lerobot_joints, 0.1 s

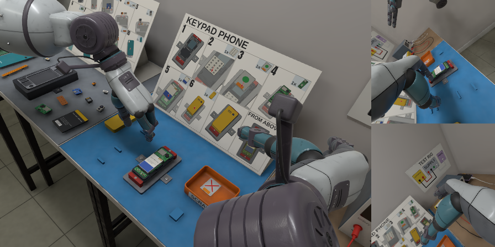R joints 78 64 -16 143 -136 87 -50, 664 -257 293, 66 60 -45, 63 -77 -11, 119, tips 21 -14 152, 30 130 154, 6 130 155. L joints 123 54 -84 116 102 -58 -33, 660 92 77, 14 0 -99, -2 100 -1, 36, tips 22 -19 153, 22 -97 155, 9 -54 93. Torso joints 277. Camera 321 -302 586, 59 43 -68, 65 -75 9
{"right_j1.pos": 78.2, "right_j2.pos": 63.8, "right_j3.pos": -15.9, "right_j4.pos": 142.6, "right_j5.pos": -135.9, "right_j6.pos": 87.1, "right_j7.pos": -50.5, "right_grip.pos": 100, "right_thumb_x.pos": 21.3, "right_thumb_y.pos": -13.5, "right_thumb_z.pos": 151.9, "right_index_x.pos": 29.9, "right_index_y.pos": 129.6, "right_index_z.pos": 153.6, "right_middle_x.pos": 5.7, "right_middle_y.pos": 130.2, "right_middle_z.pos": 154.5, "left_j1.pos": 122.6, "left_j2.pos": 54.4, "left_j3.pos": -83.6, "left_j4.pos": 116.2, "left_j5.pos": 101.9, "left_j6.pos": -57.7, "left_j7.pos": -33.2, "left_grip.pos": 31, "left_thumb_x.pos": 21.7, "left_thumb_y.pos": -18.6, "left_thumb_z.pos": 153.3, "left_index_x.pos": 21.7, "left_index_y.pos": -96.7, "left_index_z.pos": 154.8, "left_middle_x.pos": 8.6, "left_middle_y.pos": -54.0, "left_middle_z.pos": 93.2, "t1.pos": 277.2}

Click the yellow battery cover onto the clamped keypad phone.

{"right_j1.pos": 78.8, "right_j2.pos": 63.6, "right_j3.pos": -16.0, "right_j4.pos": 142.6, "right_j5.pos": -135.7, "right_j6.pos": 87.4, "right_j7.pos": -50.6, "right_grip.pos": 100, "right_thumb_x.pos": 21.2, "right_thumb_y.pos": -13.5, "right_thumb_z.pos": 151.9, "right_index_x.pos": 30.0, "right_index_y.pos": 129.5, "right_index_z.pos": 153.6, "right_middle_x.pos": 5.7, "right_middle_y.pos": 130.2, "right_middle_z.pos": 154.5, "left_j1.pos": 122.5, "left_j2.pos": 57.8, "left_j3.pos": -83.2, "left_j4.pos": 116.1, "left_j5.pos": 101.9, "left_j6.pos": -57.0, "left_j7.pos": -37.8, "left_grip.pos": 27, "left_thumb_x.pos": 21.7, "left_thumb_y.pos": -20.1, "left_thumb_z.pos": 153.3, "left_index_x.pos": 21.7, "left_index_y.pos": -94.0, "left_index_z.pos": 154.8, "left_middle_x.pos": 8.7, "left_middle_y.pos": -54.1, "left_middle_z.pos": 92.4, "t1.pos": 275.1}
